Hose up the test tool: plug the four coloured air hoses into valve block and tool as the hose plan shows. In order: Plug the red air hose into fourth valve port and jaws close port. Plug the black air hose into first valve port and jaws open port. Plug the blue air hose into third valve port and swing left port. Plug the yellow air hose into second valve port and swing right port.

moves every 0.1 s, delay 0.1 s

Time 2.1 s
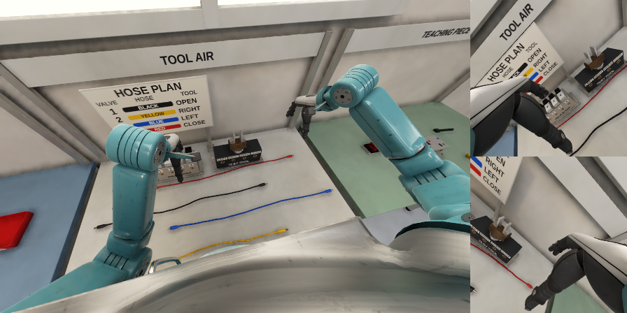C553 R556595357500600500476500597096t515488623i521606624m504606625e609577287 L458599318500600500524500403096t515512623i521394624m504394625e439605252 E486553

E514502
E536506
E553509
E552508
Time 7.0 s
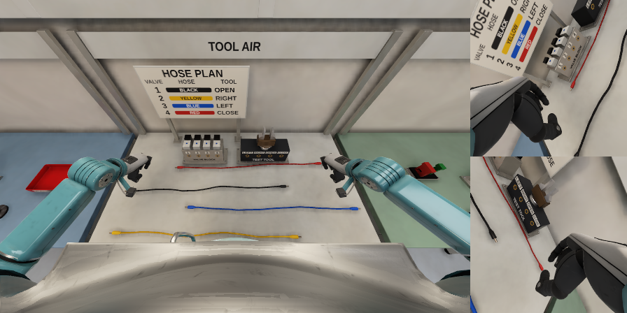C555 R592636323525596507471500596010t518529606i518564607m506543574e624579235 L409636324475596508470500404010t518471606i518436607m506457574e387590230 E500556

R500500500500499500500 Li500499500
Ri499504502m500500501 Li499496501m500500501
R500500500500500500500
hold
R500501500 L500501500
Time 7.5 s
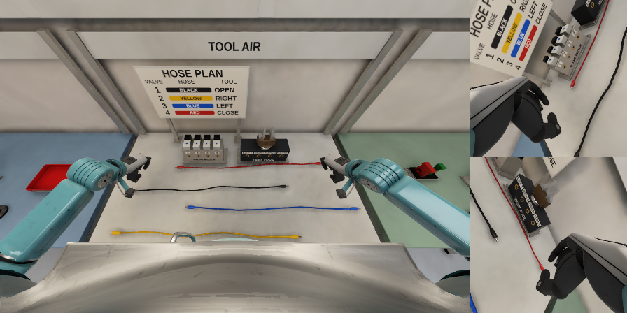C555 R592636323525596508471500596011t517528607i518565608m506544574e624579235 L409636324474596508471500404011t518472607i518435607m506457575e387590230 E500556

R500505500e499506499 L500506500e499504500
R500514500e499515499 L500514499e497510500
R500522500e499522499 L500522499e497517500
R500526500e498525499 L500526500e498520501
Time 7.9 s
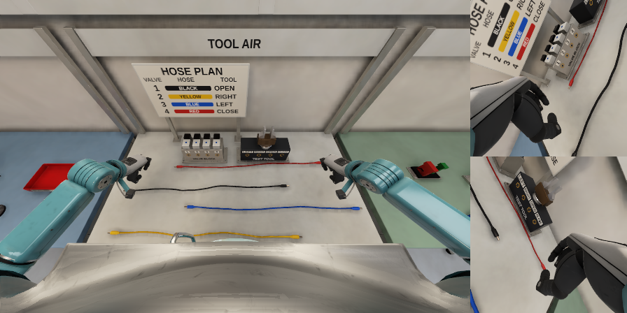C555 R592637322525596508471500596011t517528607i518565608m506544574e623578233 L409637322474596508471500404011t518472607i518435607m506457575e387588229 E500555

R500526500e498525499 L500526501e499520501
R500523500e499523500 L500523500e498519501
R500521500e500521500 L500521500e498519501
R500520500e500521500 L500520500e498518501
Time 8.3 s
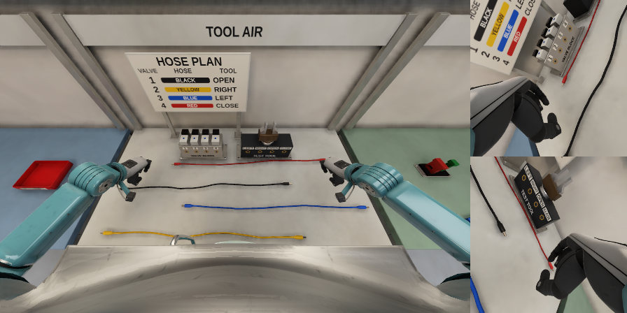C555 R592638321525596508471500596011t517528607i518565608m506544574e623580232 L409638321474596508471500404011t518472607i518435607m506457575e386588228 E500556

R500516501e501519500 L500516500e496517501
R500508500e502514500 L500508500e495511501
hold
hold
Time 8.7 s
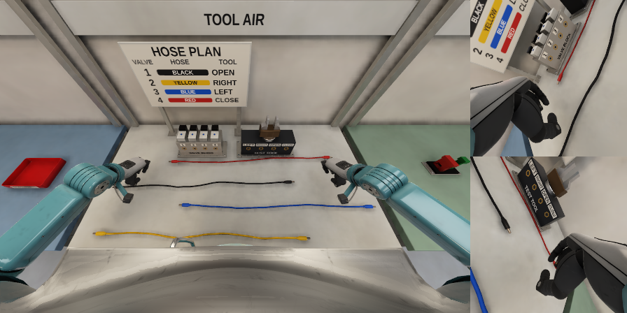C556 R592635319525596508471500596011t517528607i518565608m506544574e623579230 L409635320474596508471500404011t518472607i518435607m506457575e384587227 E500556

hold
hold
hold
R505504510500502500500 L504504506501498500500t499504499i499496500
R512508521500504500500 L509508512502495500500t499510500i499491500
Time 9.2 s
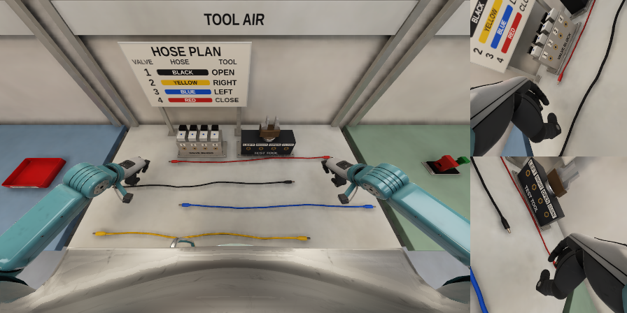C555 R593636321526596508471500596011t517528607i518565608m506544574e623580231 L410636321474596508472500404012t517472607i517434607m506457575e385588228 E500555

R519512533500506500500 L514512519502492500500t498514503i498486503
R523514540500508500500 L518514524502490499500t497516511i498483511
R525515543501509500500 L520515526503489499500t499515516i499485516
R525515543501508500500 L520516526503489500500t500509513
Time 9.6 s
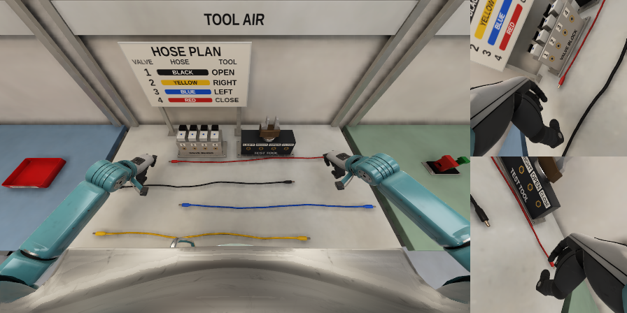C556 R602642336526596505482500598011t517528607i518565608m506544574e617586242 L417642330474596507485504401040t515490617i515414619m506457575e398599235 E500556

R524515543500508500500 L519516525504490500500
R524515542500508500500 L518515525504490500500t500501501i500500501
R520513535501507499500 L516512521503491500500t500501500
R516510526501505499500 L513509515502494500500
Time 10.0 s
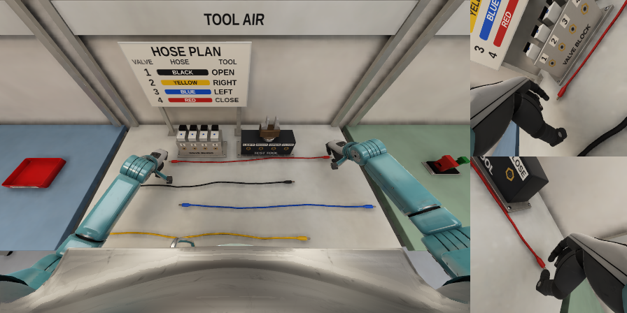C556 R611647352526597502492501600011t517528607i518565608m506544574e609589258 L423647339473596508498508400045t515494623i515411624m506457575e412605243 E500556

R509505514 L507505508501497500500
hold
hold
hold
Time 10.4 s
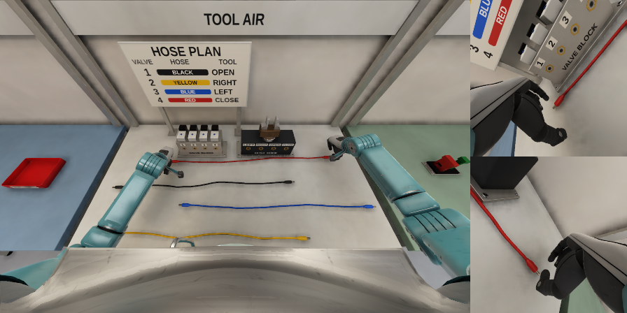C555 R614649357527596502495500600011t517528607i518565608m506544574e607589262 L426649342473596508502509400047t515495623i515411624m506457575e415606246 E500556

R500500500500501500500
hold
hold
hold
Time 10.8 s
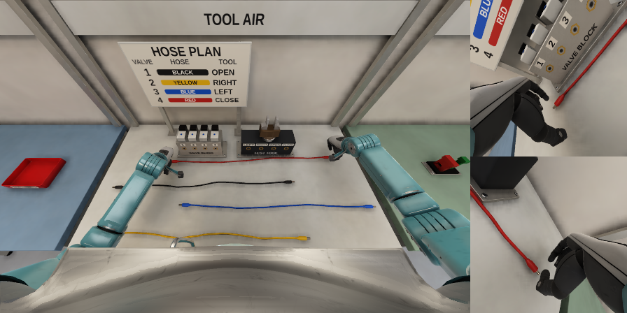C555 R614649357527596501496500600011t517528607i518565608m506544574e607589262 L426649342473596508502509400047t515495623i515411624m506457575e415606245 E500556

hold
L503499503496500494500
L506498506492501488500
L507500506491502488500
L506505504493502490500
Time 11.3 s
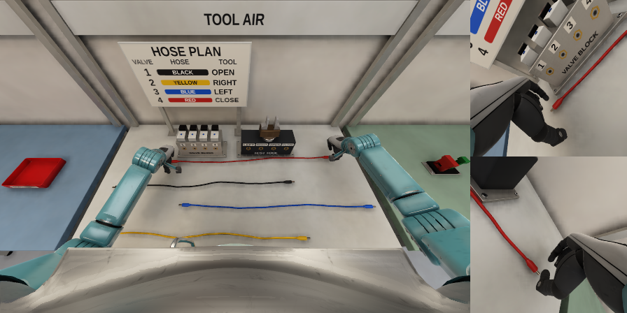C556 R614649357527596501496500600011t517528607i518565608m506544574e607589261 L429649344485599500501500400047t515495623i515411624m506457575e414605250 E500556

L504511502496501494500
L501513500
L500511494
L500506487
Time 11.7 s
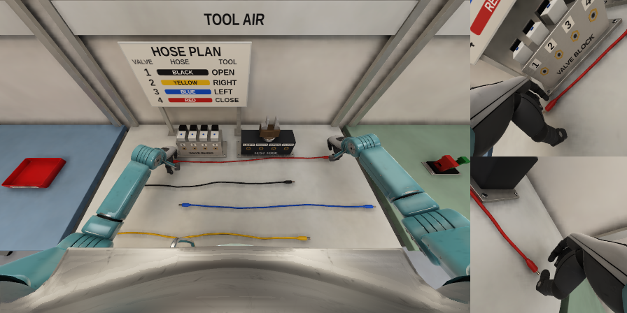C556 R614649357527596501496500600011t517528607i518565608m506544574e607589261 L430654342490599496500496400047t515495623i515411624m506457575e414605251 E500556

L500503483
L500501483
L499499483
L499496484
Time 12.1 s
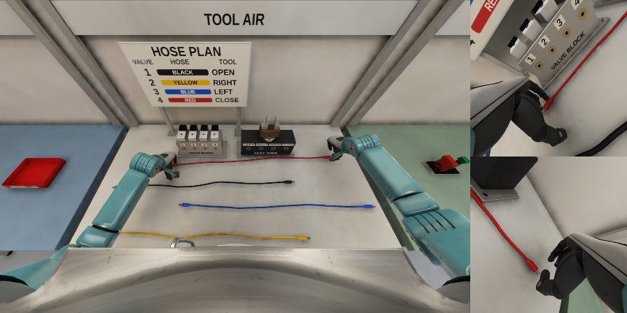C556 R614649357527596501496500600011t517528607i518565608m506544574e607589261 L429654335490599497501497400047t515495623i515411624m506457575e413606244 E500556

L500486492
L501478501
L500483504
hold
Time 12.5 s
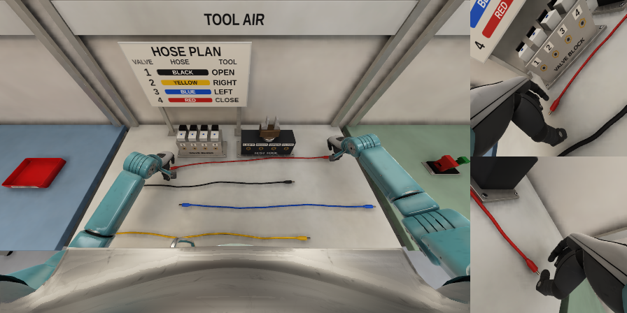C556 R614649357527596501496500600011t517528607i518565608m506544574e607589261 L430648335490599496500497400047t515495623i515411624m506457575e411605243 E500555

L500499501
hold
hold
L499500501500500501500i500501498
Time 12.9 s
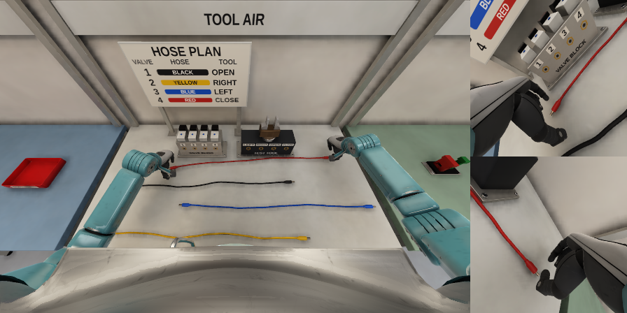C555 R614649357527596501496500600011t517528607i518565608m506544574e607589261 L430647335490599496500496400047t515495623i515411624m506457575e411605244 E500556

L498501503500500502500t500496494i500507489
L496501505500500504500t501490486i501512484
L496502506501500504500t500489485i501511487
L496502507501499504500t500489488i501510493
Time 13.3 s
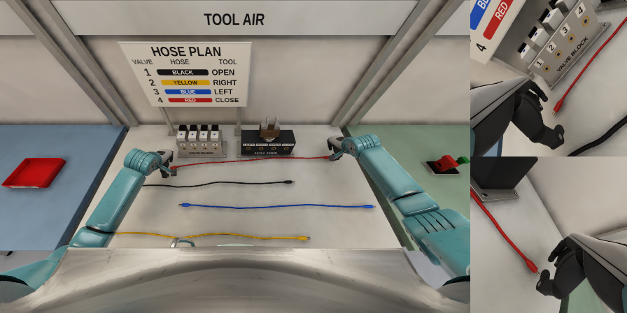C556 R614649357527596501496500600011t517528607i518565608m506544574e607589261 L428648337485599497501497400029t516485610i516424609m506457575e412605245 E500555

L495502507501499505500t501489495i501509499
L495501507501499505500t501493498i501505499
L495502506501500505500t501492500i501505500
L496502507501500504500t500501499i501503498m500500499
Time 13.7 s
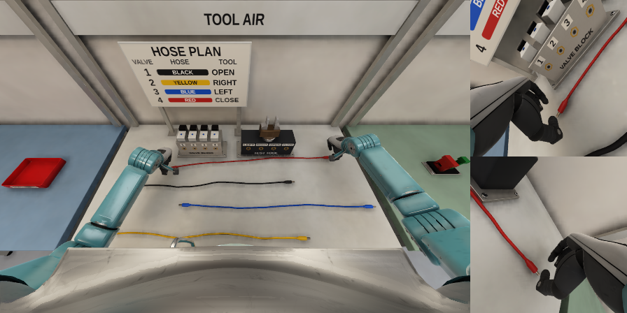C556 R614649357527596501496500600011t517528607i518565608m506544574e607589261 L426648340479598498502498400017t517476607i517431608m506457575e413605247 E500556

L496502507501499504500t500492497i502512495m500500497
L496501506501499504500t500502500i500502501m499500500
L497501503501500503500t500498501i499499502m500500501
L498501502t500500501i499498502
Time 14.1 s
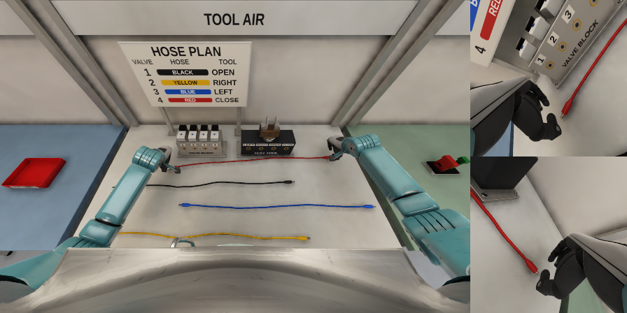C556 R614649357527596501496500600011t517528607i518565608m506544574e607589261 L424649342474597499503500400013t517474606i518436607m506457574e414605249 E500556

Lt501489496i502510495m500500498
Lt501498500i500499500m500499500
Lm500500501
Lt500504502
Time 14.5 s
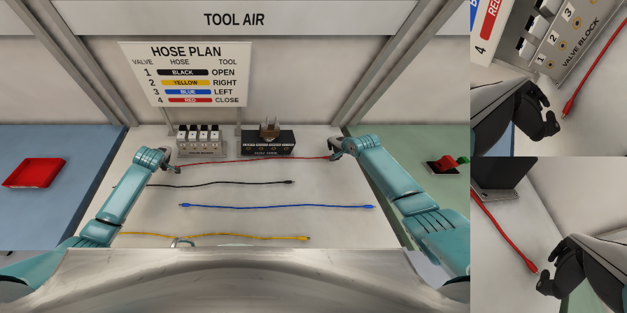C555 R614649357527596501496500600011t517528607i518565608m506544574e607589262 L424649342474596499503500400009t518470606i518436607m506456574e414605249 E500556

hold
hold
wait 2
R494512500 L508507499500492500500
R489523499 L515515499500485500500
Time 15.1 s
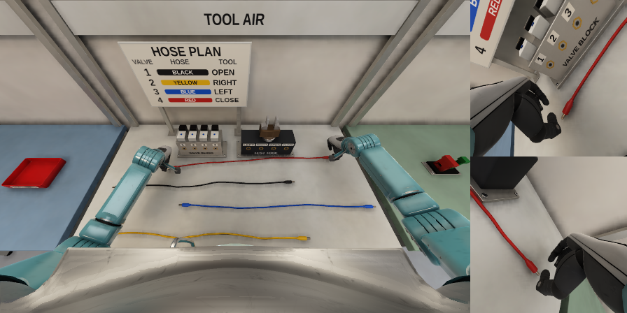C555 R613651357527596501496500600011t517528607i518565608m506544574e606590262 L425650342474596498507500400011t518471606i518434608m506457575e416606250 E500555

R491524499 L517520499500484500500
R496517499 L513519500500487501500
R498512500 L507517499500492501500
R499510500 L503514499
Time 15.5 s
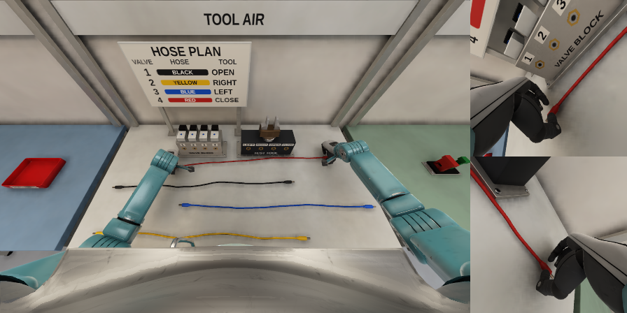C555 R610658357527596501496500600011t517528607i518565608m506544574e602593263 L430657342474596493525500403011t518471606i518434608m506457575e426608252 E500556

R500506500 L500509500
L500504500
Ri499501501
hold
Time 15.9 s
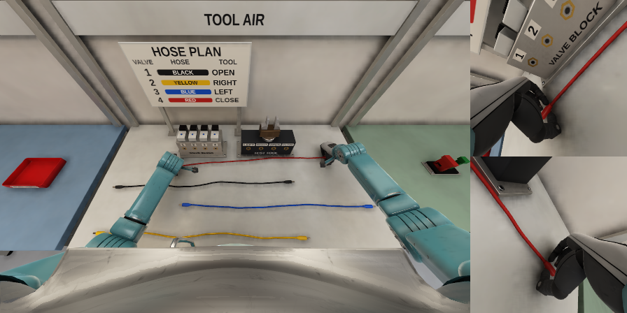C555 R610660357527596502496499600011t517528606i518565607m506544574e601593263 L430660342474596494526501403010t517471606i518435607m506457575e427608252 E500556

Li500499502
Rt500505500i500496501 Lt500495500i500504501
hold
Li500504501
Ri500496501 Li500504501
Rt500502500i500496501 Li500504501
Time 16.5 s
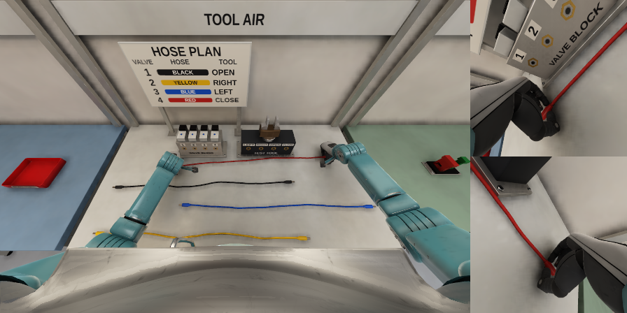C555 R610660357526596502496499600004t517533606i518561607m506544574e601593263 L430659342474596494526501403004t517467606i518439607m506457575e427608252 E500556

Ri500496501 Lt500499500i500504501
Rt501501499i501498499 Lt500500499i500502499m500500499
Rt502508495i502492495m500500497 Lt501492496i501507496m500500497
Rt502514492i503487492 Lt502486492i503513492
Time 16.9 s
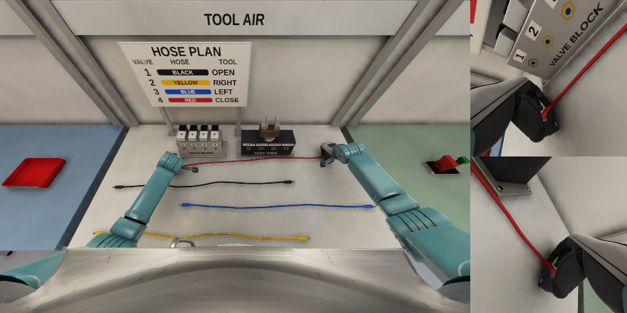C555 R610660357527596502496499600002t518534606i519559606m506544574e601593263 L430660342474596494526501403002t517466605i518441606m506457574e427608252 E500556

Rt502515491i503486492m500500497 Lt503484491i503514492m500500497
Rt502515492i502485492m500500497 Lt502485492i503515492m500500497
Rm500500497 Lm500500497
Rm500500497 Lt502486493m500500497
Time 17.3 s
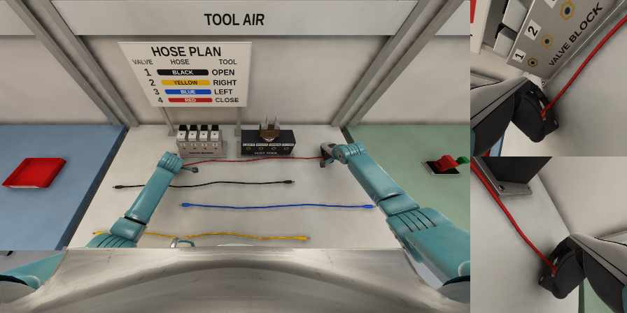C555 R610660357526596502496499600000t518536604i519558606m506544570e601593263 L430660342474596494526501403000t518464604i519441606m506457570e427608252 E500556

Ri503485492m500500497 Lm500500497
hold
Rm500500497 Lm500500497
R501500498499499500500 L499499497499501500500
R501491495499497500500m500500497 L499489494499504499500m500500497
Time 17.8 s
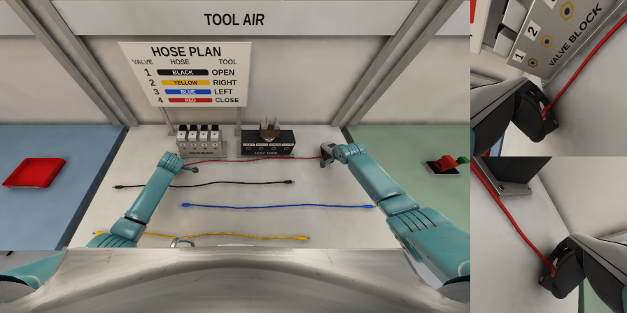C555 R610660357526596502496499600000t518536604i519558606m506544566e602593263 L430660342474596494526501403000t518464604i518441606m506457566e427608251 E500556

R501478490500495500500t501514493 L500475490500507499500m500499498
R500465484500492501500t501510496i502488494m500501498 L501463483500512499500t501490496i502512494m500499498e475497484
R500462476500489501500t501508497i502490495m500501498 L501462477500516499500t501495498i502508496m500499498
R499469470500486501500t501510495i502488493 L501470474500519499500t501493497i502509495
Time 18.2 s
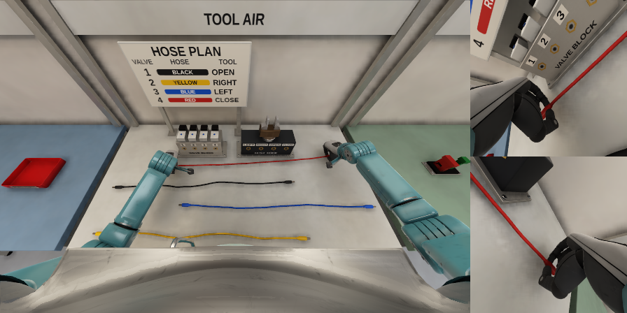C555 R610649352526597504487499599000t518536605i518558607m506544563e612588254 L431648336475597497513500401000t518464605i518442607m506456563e417607245 E500556

R498479465500483502500t501512494i503487492 L502478472500519499500t501491496i502511494m500499499
R497484463500482502500t501514492i503485490 L504483471501519498500t501489494i502512493
R497487462500483502500t502515492i504484490 L504485472501520498500t502487493i503514492
R497487462500483502500 L504486475500520498500t502485492i503515490m500500501
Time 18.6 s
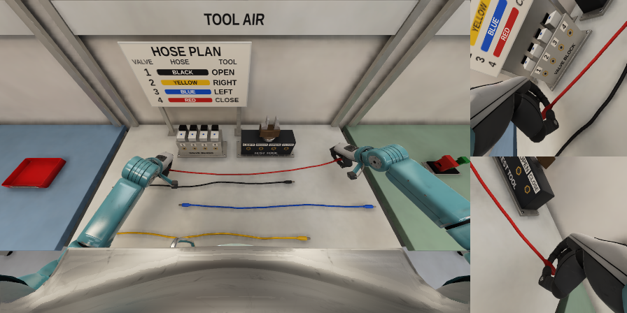C555 R609640337522597511463498593001t518536605i519558607m506545562e625576241 L432639325477597506485502401001t518464605i518442607m506455562e404603233 E500555

R497487463500483503500 L506487478500519498500
R495488466500483503500 L509489482500519498500t502484492i504516490
R493489470500482502500 L512491486500519499500t501486493i502515491
R488491476500482502500 L515493491501519499500t501487494i502514492
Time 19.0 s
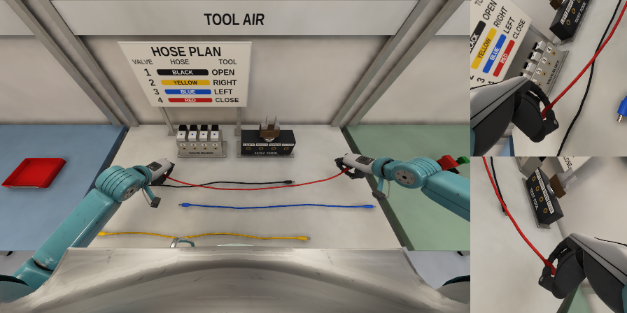C555 R607635321516597516439496579001t518536605i518558607m506545562e634554235 L436633316482598513454503411001t518464605i518442607m506455563e393595229 E500556

R485493483500483502500 L519495496501519498500t501490496i502512494m500500499
R481494490500483502500 L522497501500519498500t501494498i501508496
R476495497500483502500t501512494i503486491 L524498506500519498500i501509495
R470497504501483502500t501508496i502490494 L527499509500519498500i502508495
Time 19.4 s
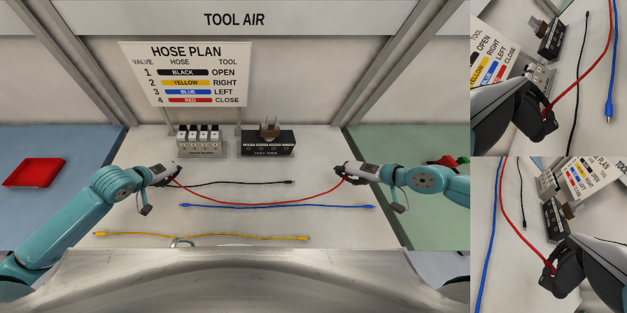C555 R598632316508598520421494562001t518536605i518558607m506545562e635549237 L445632316488598518431505428002t517465606i518442608m506455562e389592235 E500556

R467499508501483502500t500505498i501493496 L528500510501519498500t501492497i502509495
R465500511500483502500 L528500511501520498500m500500501
R465501513500483502500 L528501512500520498500t501493497i501508496
R465502515500483502500t501508496i502491494 L528502514500519498500t501491496i501509495
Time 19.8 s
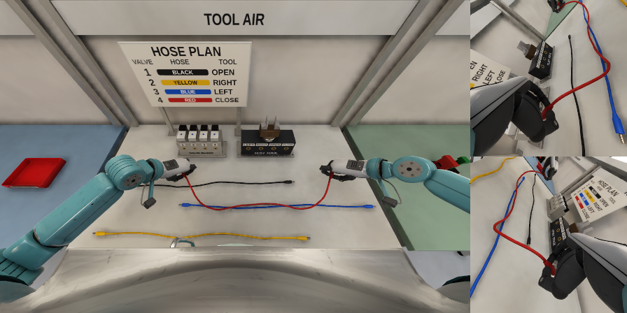C555 R585632320502598522410492543002t517535606i518558607m506545562e630566240 L456632320495598521415507447002t517465606i519442607m506455562e391592246 E500556

R465505518501483502500t501510495i502489493 L527505516501519498500t501492496i501508495
R466510523501483502500t502512494i503488492 L527509520501519498500t501493497
R468516528500484501500t502514493i503486491 L526513525501519498500t501491496i502509494
R471520533500485501500t502516492i503485490 L525519530501519498500t501489495i502511494
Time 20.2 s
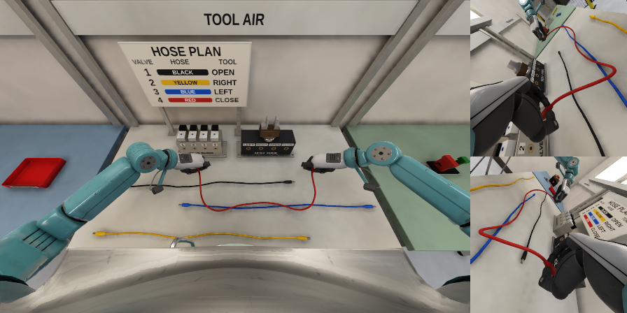C555 R569636330493597522402489516001t517535605i518557607m506545562e619580253 L469635329505597522403510476002t517465606i518442607m506455563e399593260 E500556

R475521533501487501500 L523522532501518499500t502487494i503513493
R480518527501490501500t502516492i503483489 L519519528501515499500t502486493i503514491
R486513518500493501500 L514514521501511499500t503484492i504516490
R493506509500497500500 L507507510t503483491i504517489
